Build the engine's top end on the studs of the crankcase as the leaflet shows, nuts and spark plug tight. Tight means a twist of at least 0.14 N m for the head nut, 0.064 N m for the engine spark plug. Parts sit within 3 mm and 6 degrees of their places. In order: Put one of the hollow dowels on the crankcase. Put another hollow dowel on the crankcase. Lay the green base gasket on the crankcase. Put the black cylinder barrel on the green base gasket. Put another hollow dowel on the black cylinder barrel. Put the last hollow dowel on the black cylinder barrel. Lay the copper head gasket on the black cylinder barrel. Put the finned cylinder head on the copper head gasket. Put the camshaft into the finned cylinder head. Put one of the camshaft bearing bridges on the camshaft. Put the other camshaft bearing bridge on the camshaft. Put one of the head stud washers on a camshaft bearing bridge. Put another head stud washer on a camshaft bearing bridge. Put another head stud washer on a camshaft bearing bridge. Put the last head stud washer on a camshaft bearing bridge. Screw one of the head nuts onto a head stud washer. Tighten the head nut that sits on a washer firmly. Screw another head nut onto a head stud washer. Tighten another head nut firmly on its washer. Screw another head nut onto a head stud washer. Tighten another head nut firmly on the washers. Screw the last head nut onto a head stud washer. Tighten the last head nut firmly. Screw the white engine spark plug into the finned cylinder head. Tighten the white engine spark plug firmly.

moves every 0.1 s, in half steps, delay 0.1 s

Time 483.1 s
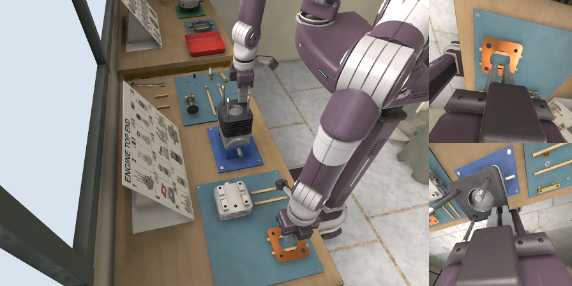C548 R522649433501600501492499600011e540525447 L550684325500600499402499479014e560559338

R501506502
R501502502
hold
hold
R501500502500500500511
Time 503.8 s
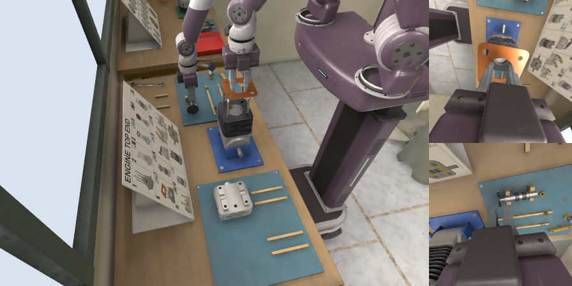C548 R475674468501600501478500598015e511557473 L516626420500600499401500483030e561517407

L500506508504494501500
hold
hold
hold
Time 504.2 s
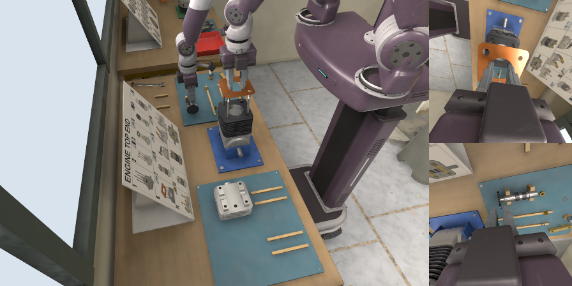C548 R475674468501600501478500598015e511557473 L515627423500600500402500478030e559518408

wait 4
L502496499
hold
L502498499
hold
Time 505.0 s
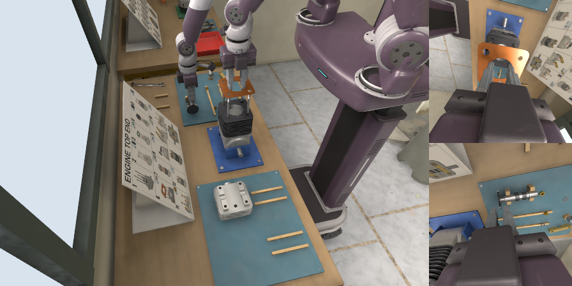C548 R475674468501600501478500598015e511557473 L515627423500600500402500478030e559518408

hold
L502500499
L502504499
L502508499
L502512499499500502500
L502512499
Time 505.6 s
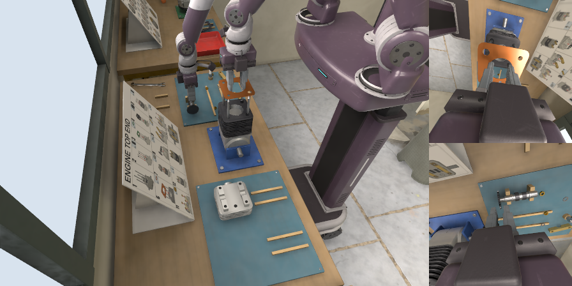C548 R475674468501600501478500598015e511557473 L515629422500600500402500478030e559519408

L504510499
L502506499
L502504499
hold
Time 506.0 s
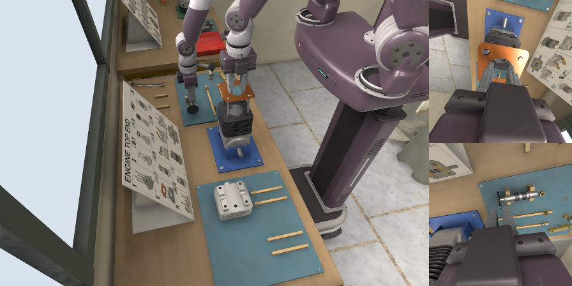C548 R475674468501600501478500598015e511557473 L515631422499600500402499478030e558520409

hold
hold
L502500499
L502504499
L502514499
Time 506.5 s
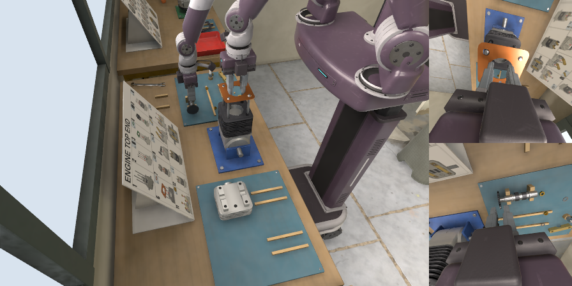C548 R475674468501600501478500598015e511557473 L515632422499600500402499478030e557520409

L502526499
L502538499
L502544499
L502546499
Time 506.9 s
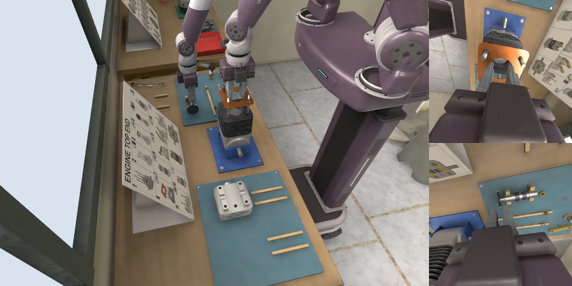C548 R475674468501600501478500598015e511557473 L515639422499600500402499478030e554524410

L502542499
L502534499
L502524499
L502516499
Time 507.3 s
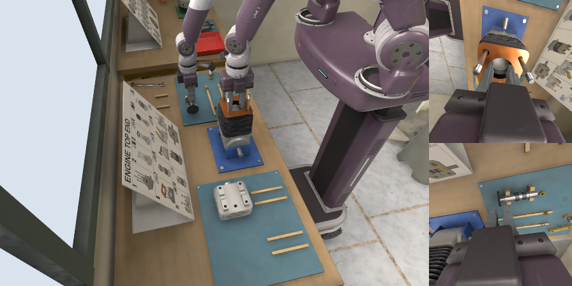C548 R475674468501600501478500598015e511557473 L515648422499600500402499478030e550530411

L502510499
L502504499
L502502499
hold
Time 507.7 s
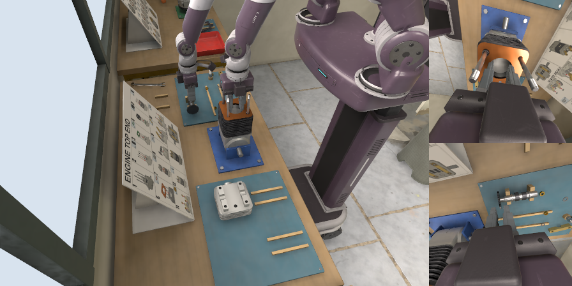C548 R475674468501600501478500598015e511557473 L515650422499600500402499478030e548532412

hold
hold
L502498499500500500490
L502498499500500500490
L502498499500500500494
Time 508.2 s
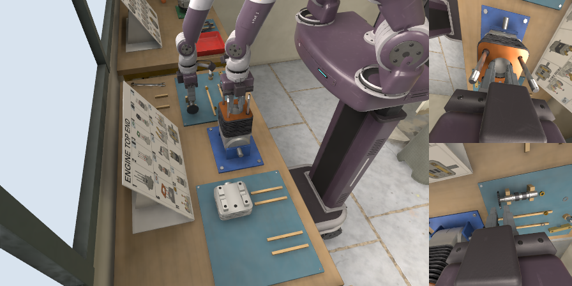C548 R475674468501600501478500598015e511557473 L515650422499600500402499478020e548532412

hold
L502492499
L502480499
L502460501
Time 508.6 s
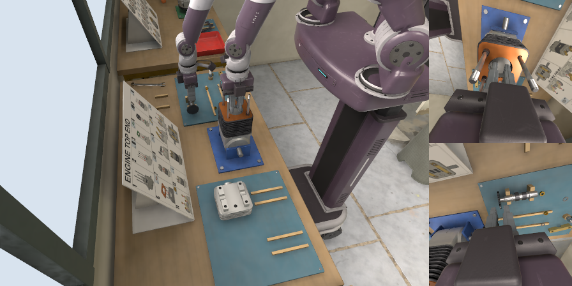C548 R475674468501600501478500598015e511557473 L515650422499600500402499478014e548532412

L502434501
L504412499498506499500
L503398497499518498500
L502402486501528498500
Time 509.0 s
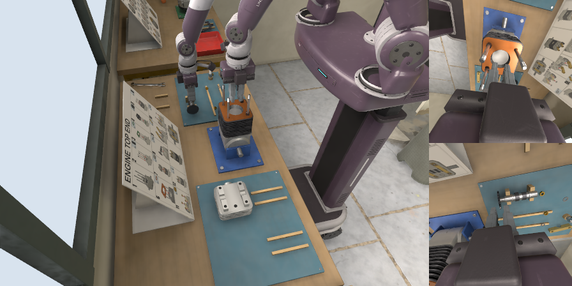C548 R475674468501600501478500598015e511557473 L515637422499600500402499480014e555523410

L501418467501532498500
L499446444499536498500
L496478422498538499500
L494508409500538500540
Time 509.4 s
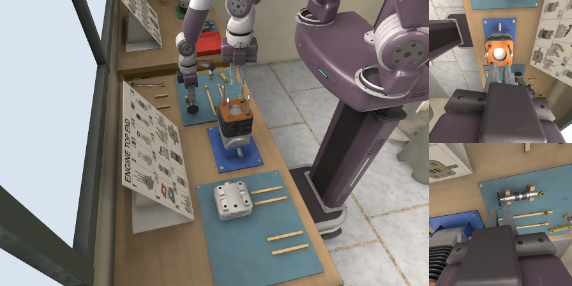C548 R475674468501600501478500598015e511557473 L515620416499600500400499503014e564514404

L496536410501538498540
L496560416498538499540
L496576422498538501540
L499584427498538499540
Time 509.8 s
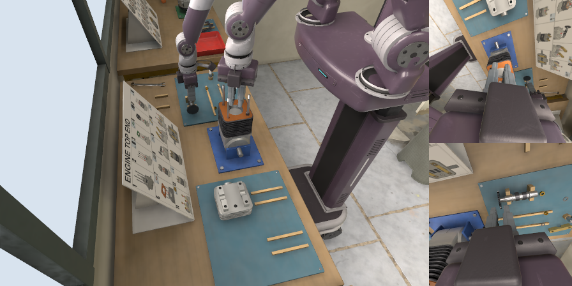C548 R475674468501600501478500598015e511557473 L513626397500600500405499531020e559516395

L499588429498538499540
L497588427499538502534
L497586427499538502500
L499586429498538501500
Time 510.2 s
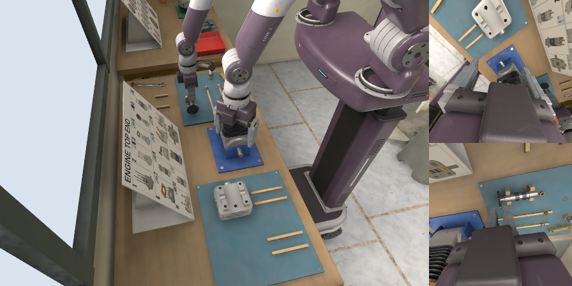C548 R475674468501600501478500598015e511557473 L512645381500600500418500557094e549528386

L499588429498538501500
L498582431499538502500
L498574437499536502500
L499558452498534501500
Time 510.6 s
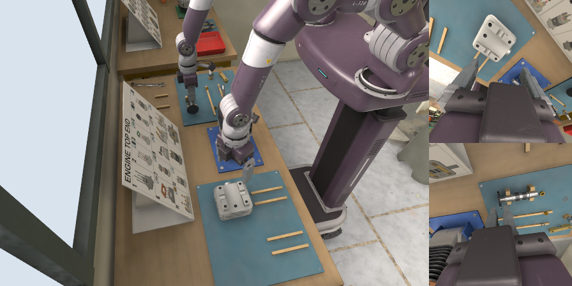C548 R475674468501600501478500598015e511557473 L511664366500600500437500578094e541544375

L500538469498532501500
L500520484499544502500
L502508492499568502500
L502500499499586502500
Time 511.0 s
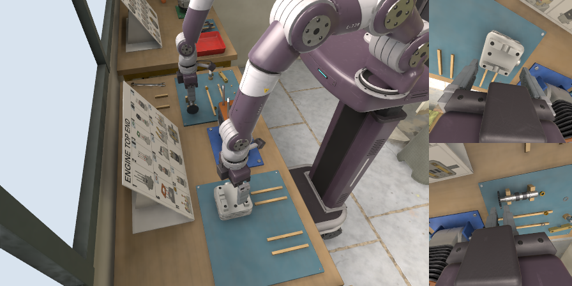C548 R475674468501600501478499598015e511557473 L511673359500600500462500592094e539552369

L502498501500594500500
L502498501498594499500
L502498501498594499500
L502498501500594500500
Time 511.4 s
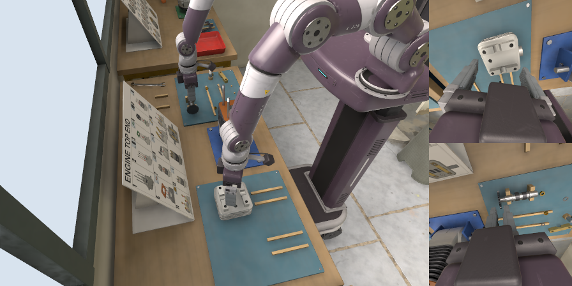C548 R475674468501600501478499598015e511557473 L511673358500600499528501596094e539553369

L502500501500594500500
L502498501500594500500
L502498501500594500500
L502498501500572500500
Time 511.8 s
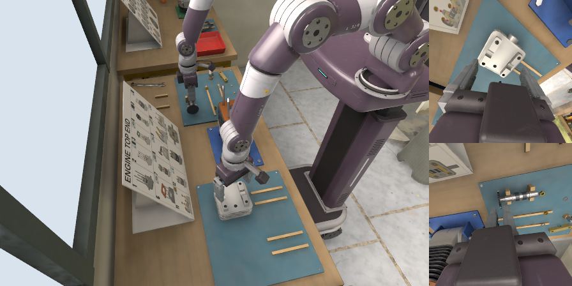C548 R475674468501600501478499598015e511557473 L511673358499600499584501554094e539553369

L502498501500534500500
L502498501500508500500
hold
hold
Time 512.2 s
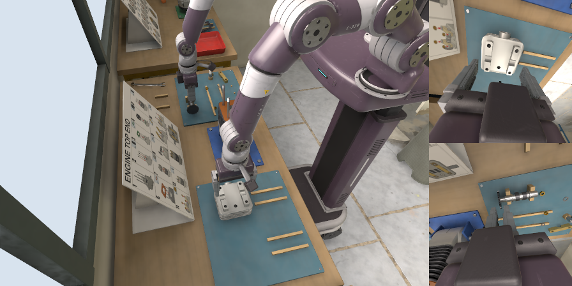C548 R475674468501600501478499598015e511557473 L511673358500600499597501523094e539553369

hold
L502504501
L501510502
L501520502
L499528502
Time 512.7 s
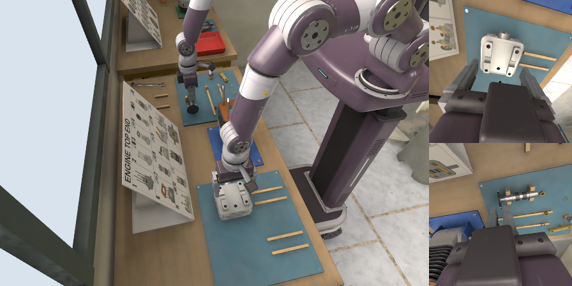C548 R475674468501600501478499598015e511557473 L511675359500600499597501523094e539554369

L501532502
L502532501
L502526501
L502520501
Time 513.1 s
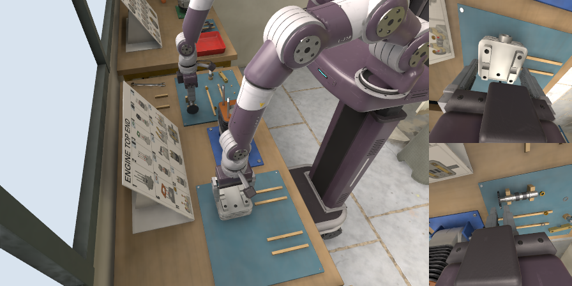C548 R475674468501600501478499598015e511557473 L511682359500600500597500523094e537560368

L502512501
L502506501
hold
hold
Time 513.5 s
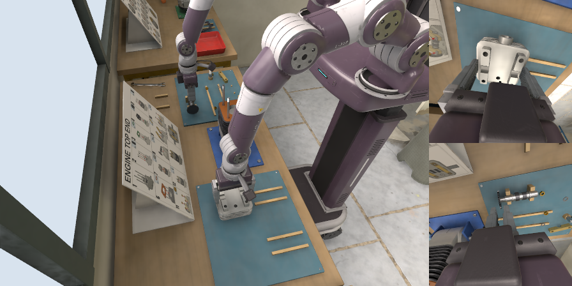C548 R475674468501600501478499598015e511557473 L511685359500600499597500524094e537563368

L502498501499500502460
L502498501500500500460
L500498500500500500460
L502498501500500500490
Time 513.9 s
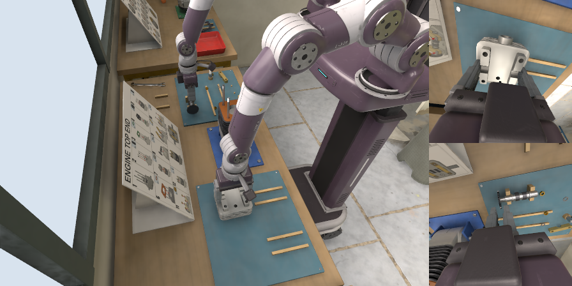C548 R475674468501600501478500598015e511557473 L511685359499600499597501523082e537563368

L500498500500500500490
L500498500500500500490
hold
hold
L502498501
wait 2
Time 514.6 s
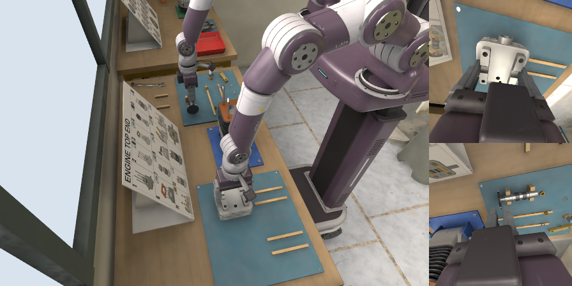C548 R475674468501600501478499598015e511557473 L511685359499600499597501523082e537563368

L502492501
L501482502
L502460509
L502440515500498500500
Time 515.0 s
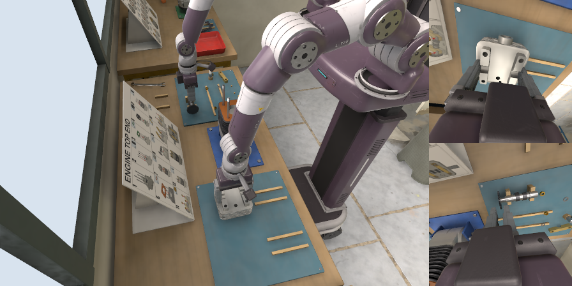C548 R475674467501600501478499598015e511557473 L511683359499600500597501524082e537563368

L503416526500490500500
L504402532499480502500
L503402536499472502500
L505410536500466500500
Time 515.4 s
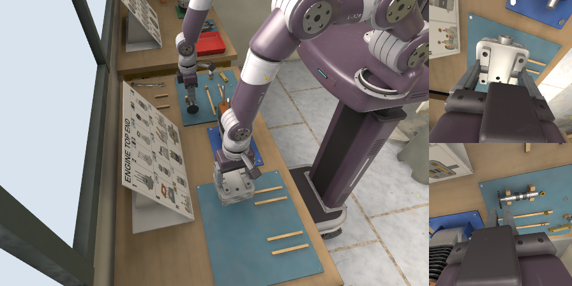C548 R475674468501600501478499598015e511557473 L512667365499600499594501534082e540548373

L503412536500464500500
L503412536502466501500
L502410538502466501500
L505412536500464500500
